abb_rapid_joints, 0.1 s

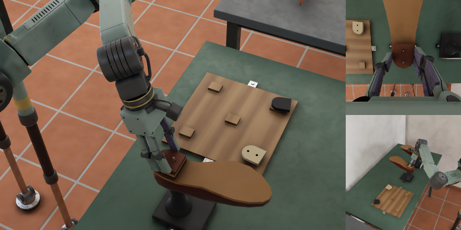R joints -85 107 68 121 80 88 -54, 655 145 197, 33 7 -94, 23 -97 1, 48. Torso joints 580. Camera 1147 -345 1091, -46 48 -74, 75 66 -4
MoveAbsJ [-84.8,106.5,67.8,120.9,79.9,87.8,-54.1], vmax, fine, tool0;
g_MoveTo 48.5;
Set_torso [580.2];

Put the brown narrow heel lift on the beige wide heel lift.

MoveAbsJ [-84.8,106.5,67.8,120.9,80.0,87.8,-54.2], vmax, fine, tool0;
g_MoveTo 58.7;
